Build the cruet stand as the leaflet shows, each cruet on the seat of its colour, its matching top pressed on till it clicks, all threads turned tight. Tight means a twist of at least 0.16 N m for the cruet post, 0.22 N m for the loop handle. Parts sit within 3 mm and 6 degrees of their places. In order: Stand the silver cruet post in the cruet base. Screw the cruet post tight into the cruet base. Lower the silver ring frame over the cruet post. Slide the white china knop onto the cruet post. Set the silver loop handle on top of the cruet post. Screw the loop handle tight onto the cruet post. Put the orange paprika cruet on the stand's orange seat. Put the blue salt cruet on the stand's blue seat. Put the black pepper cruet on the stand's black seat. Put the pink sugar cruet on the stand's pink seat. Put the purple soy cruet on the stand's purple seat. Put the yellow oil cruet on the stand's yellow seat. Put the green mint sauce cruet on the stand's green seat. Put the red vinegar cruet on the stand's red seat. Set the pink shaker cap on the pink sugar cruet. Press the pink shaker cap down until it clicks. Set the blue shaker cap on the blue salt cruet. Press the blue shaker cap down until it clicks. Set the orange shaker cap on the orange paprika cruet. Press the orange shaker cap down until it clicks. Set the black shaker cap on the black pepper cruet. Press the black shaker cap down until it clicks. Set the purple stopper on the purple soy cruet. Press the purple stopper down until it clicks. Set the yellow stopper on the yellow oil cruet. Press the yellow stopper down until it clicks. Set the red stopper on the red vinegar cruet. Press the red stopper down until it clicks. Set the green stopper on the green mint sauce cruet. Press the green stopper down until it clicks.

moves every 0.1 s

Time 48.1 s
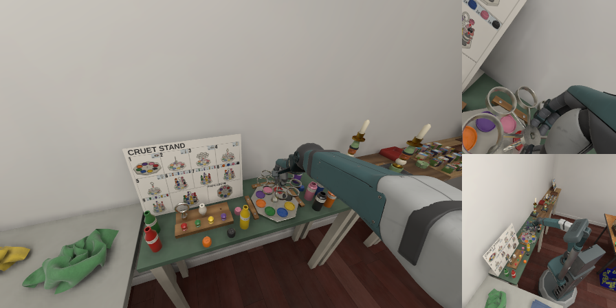C534 R549615364504600504496496600022t514528624i524566626m506564625e552543247

R500503500
R500503500
hold
hold
hold
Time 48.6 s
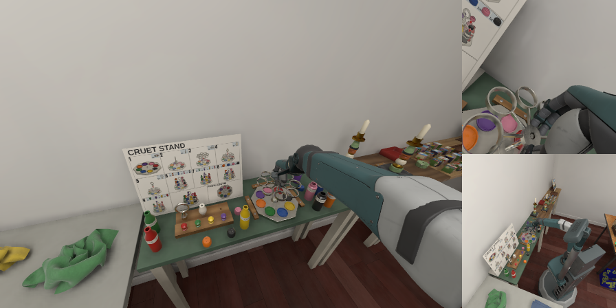C534 R549616364504600504496496600022t514528624i524566626m506564625e552543247

R500509499
R500519499
R500525500
R500526500
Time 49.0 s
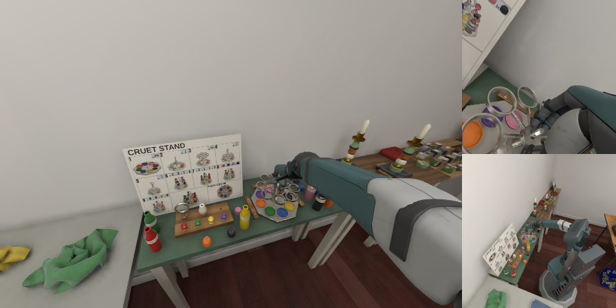C534 R549623364504600504496496600022t514528624i524566626m506564625e552544249

R500525500
R500521500500501501500
R500512499500504503500
R501503499500508506500
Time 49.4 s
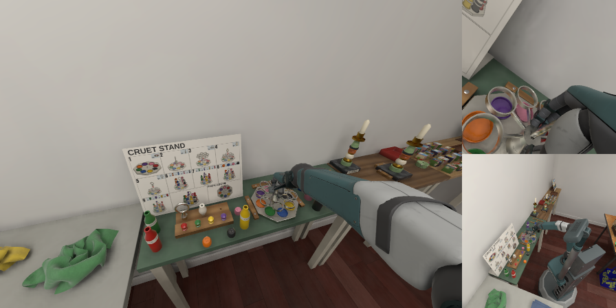C534 R549632364502600504499496600022t514528624i524565626m506564625e552544252

R501500499500510508500
R502500499500511508500
R502500499501511508500
R502501499501510508500
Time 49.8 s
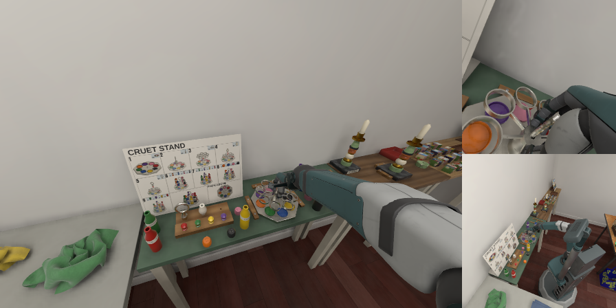C534 R550632363492600505513496599021t514528624i524565626m506564625e552544251

R501501499501510508500
R501501499502510508500t503514496i499491497m500494498
R501501499502510508500
R501501499502510508500
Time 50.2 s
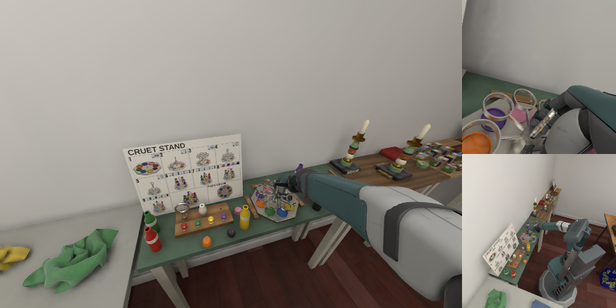C534 R550632363480598510530497595021t514528624i524565625m506564625e552544250

R501501499502506505500
hold
hold
hold
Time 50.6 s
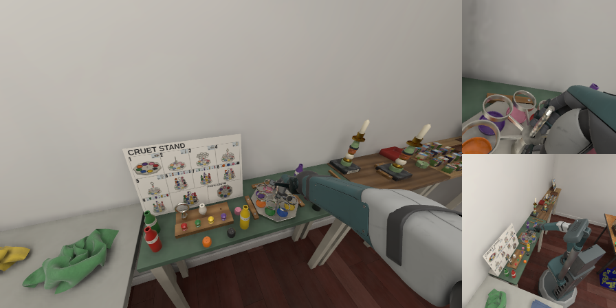C534 R550632363477597512535496594021t514529624i524565625m506564625e552544249

R500501500t501507499i500495499m500497500
Rt499500500i500499500m500499500
Rt500498500i500502500m500502500
Rt500496500i500504500m500504500
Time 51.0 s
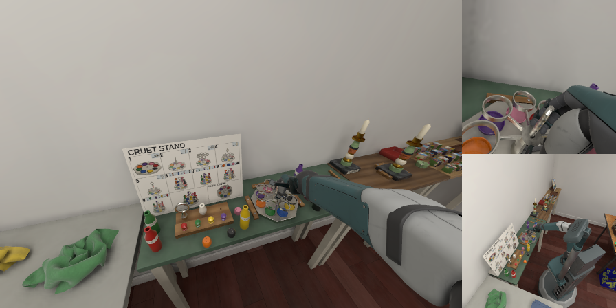C534 R550632363477597512535496594024t514527624i524567626m507565625e552544250

Rt500490500i500511500m500511500
Rt501488500i500511500m500513500
Rt501489500m500512500
Rt501496500i500502500m500510500
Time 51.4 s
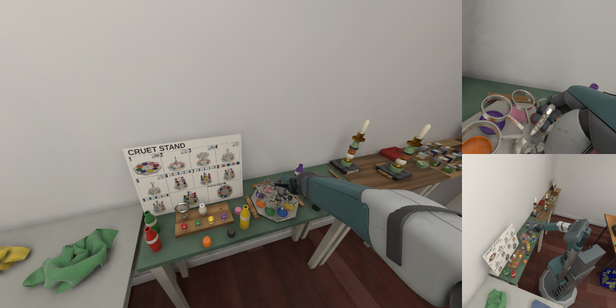C534 R550632363477597512535496594046t514515624i524578626m506575624e552544250

Rt501499500m500509500
hold
R500496501t501501500i499499499m500507501
R499488501t501502500i499498499
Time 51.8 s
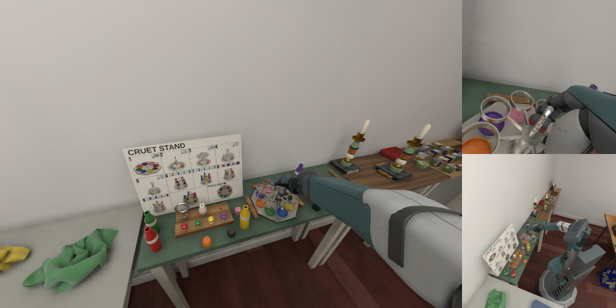C534 R550631363477597513535496594049t515515624i524577625m506581625e552544249

R499480501t501509499i499496499m500497500
R498476500t501514498i500493499m500491499
R493477500500497499500t501515498i500493500m500490499
R485480501500494498500t500495501i501503501m500499501
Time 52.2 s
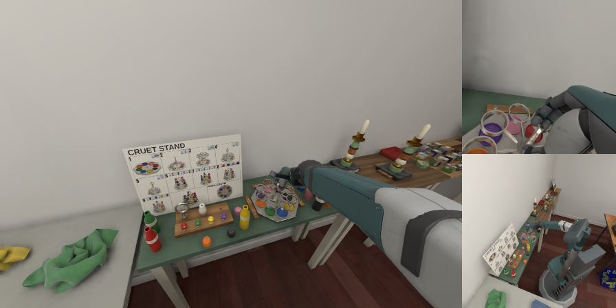C534 R548621363478597512532496595028t516529623i523570625m506573624e552543246

R475483501500490496500t499490502m500502501
R465487499500486495500
R460490497500484494500i500502500
R458493496500484494500
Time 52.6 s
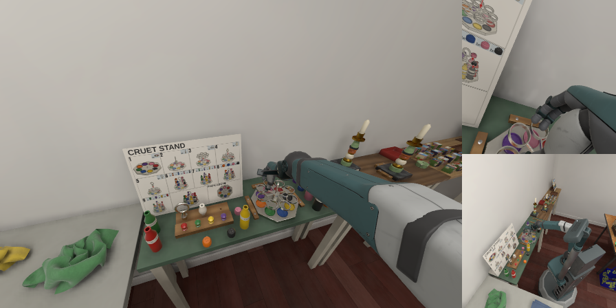C534 R534616362484598508512494599043t515518625i524576626m506576625e551543245

R457495495500483494500
R457497493501483494500
R458498492501483494500
R458498491501483494500
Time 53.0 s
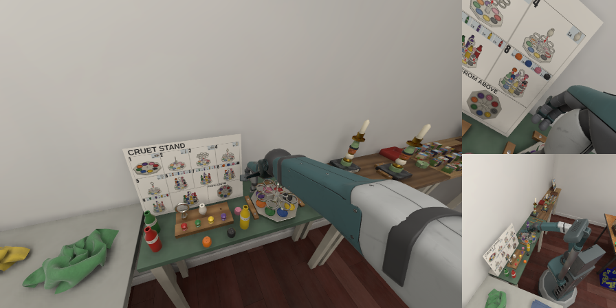C534 R517615360492599506486493599044t515518625i524576625m506576625e549543245

R458499491502483494500
R458501490502483494500
R459502489502483494500
R460502489502484494500
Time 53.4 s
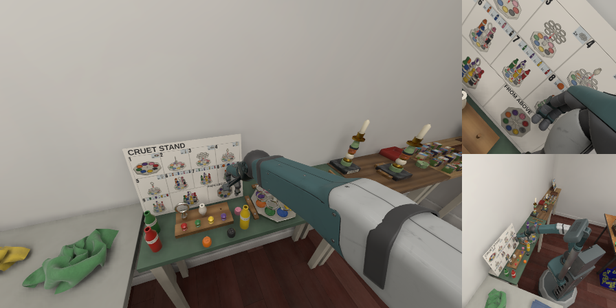C534 R500615356500600508461493592044t515518625i524576625m506576625e546543247

R460503489502484494500
R460504488503483494500
R461506488503483494500
R462508488503484494500
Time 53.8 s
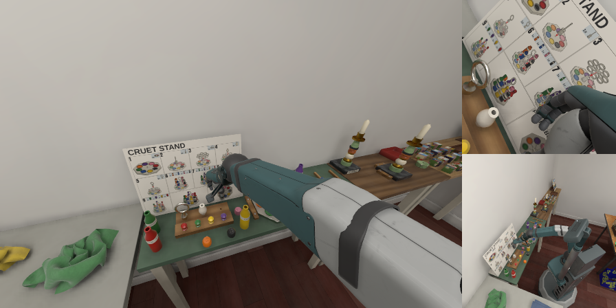C534 R485617352507599512439494579044t515518625i524576625m506576625e543544249

R463512490503484494500
R465515491503485495500
R472517493503488496500
R482518495502492498500
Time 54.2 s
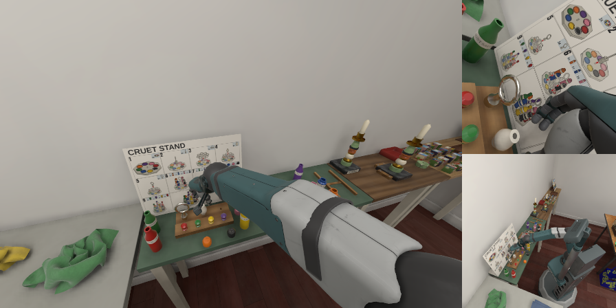C534 R472624349512598519424497565044t515518625i524576625m506576625e538546253

R490514497501496499500
R496506498
hold
hold
hold
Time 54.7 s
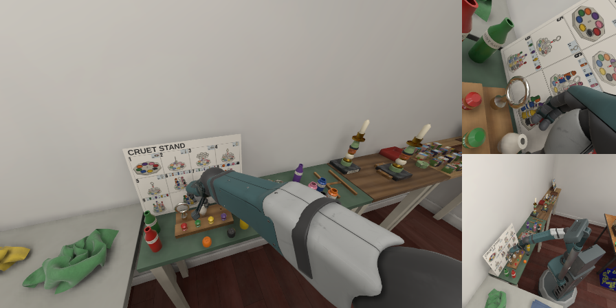C534 R470627348512597519423497563044t515518625i524576625m506576625e537546254

R500506500
R500513500
R500519500
R501520500
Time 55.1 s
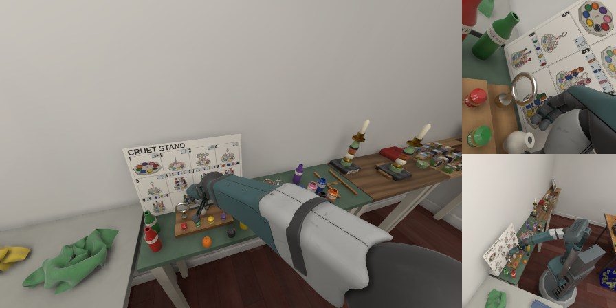C534 R470632348512597519423497563044t515518625i524576625m506576625e536547256

R501518500
R501514500
R500508500
hold
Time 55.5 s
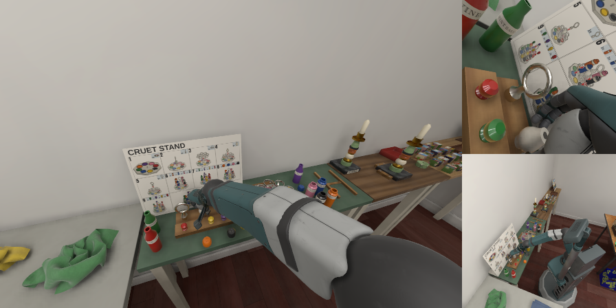C534 R471638348512597519423497564044t515518625i524576625m506576625e534548258

hold
hold
Rt500506500i500495500m500495500
hold
Rt500506500i500495500
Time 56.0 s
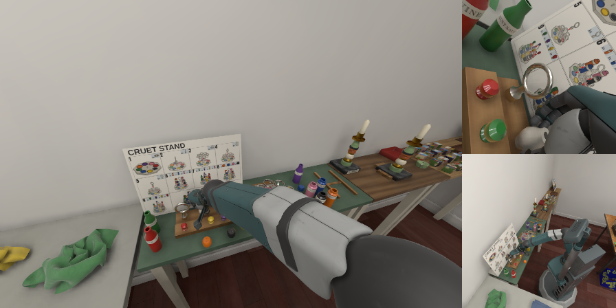C534 R471638348512597519423497564035t515522625i524572625m506572625e534548258

Rt500505500i500495500m500495500
Rt500505500i500495500m500495500
Rt500505500i500495500
Rt500500499i500499500m500495500
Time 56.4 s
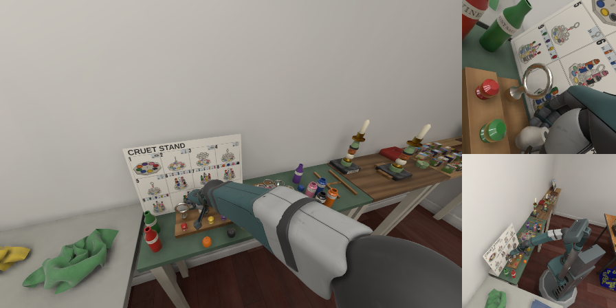C534 R471638348512597519423497564027t515526625i524568626m506568625e534548258

Rm500495500
Rt500505499i499497499m500499500
Rt501513498i499494499m500499499
Rt501516497i499493498m500498498
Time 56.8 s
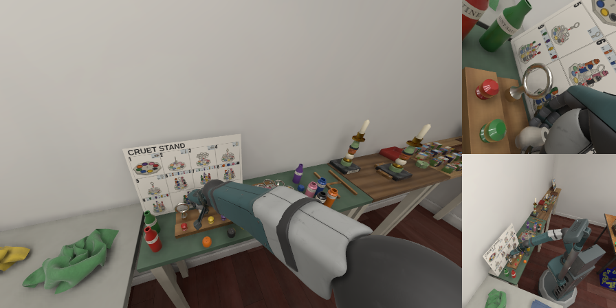C534 R471638348512597519423497564025t515527624i524568626m506567625e534548258

Rt501513497m500496498
R500496500m500495498
R500487501
R502480501t502512497i499492498
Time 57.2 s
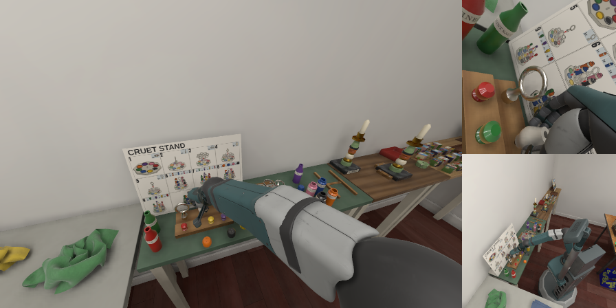C534 R471634349512597519423497564024t515528624i524568625m507566625e535547257

R506477502500501500500
R516476503500503500500t502513496
R527474506500505500500t501515496m499494498
R537474509500507500500t501516496i499491498m499493498
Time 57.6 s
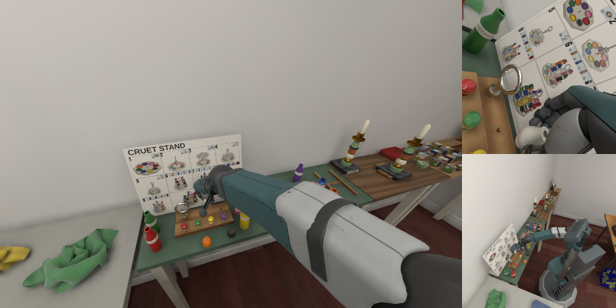C534 R479624350513597519426497568024t515528624i524567625m506566625e539545253

R543476511500509500500
R546478511500510500500
R548479511500510500500i498491498
R548480511500510499500
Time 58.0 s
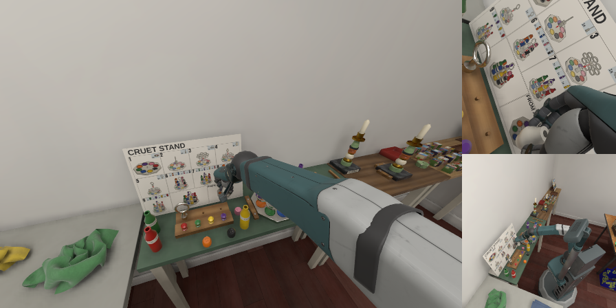C534 R498614354515597517437496578023t515528624i524567625m506566625e545544247

R549480511500510499500
R549480510500510499500
R550481510500511500500
R550482510500511500500
